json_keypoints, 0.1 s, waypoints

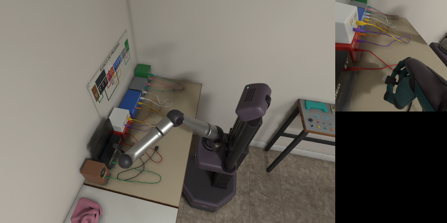R 548 222 49, 33 -17 -93, -45 -89 1, 8, tips 18 31 106, 18 62 108, 6 45 62, -10 42 56, -22 42 51. Base. Camera 195 763 1220, 15 -61 -78, -97 -23 0
{"arm": {"points": [508.6, 242.7, 160.5, 554.4, 234.3, 49.0, 541.6, 209.2, 49.2], "thumb": [17.6, 30.6, 106.4], "index": [17.8, 62.2, 108.0], "middle": [6.3, 45.3, 62.5], "ring": [-9.9, 42.3, 55.9], "little": [-21.9, 41.8, 50.8]}, "base": [0.0, 0.0, 0.000]}

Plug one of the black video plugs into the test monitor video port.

{"arm": {"points": [532.7, 243.6, 151.9, 578.2, 245.1, 40.5, 574.9, 225.4, 40.6], "thumb": [17.6, 36.8, 103.0], "index": [19.2, 53.0, 103.5], "middle": [6.4, 44.6, 63.3], "ring": [-10.4, 41.8, 56.6], "little": [-21.6, 41.9, 50.7]}, "base": [-0.2, 0.1, 0.000]}
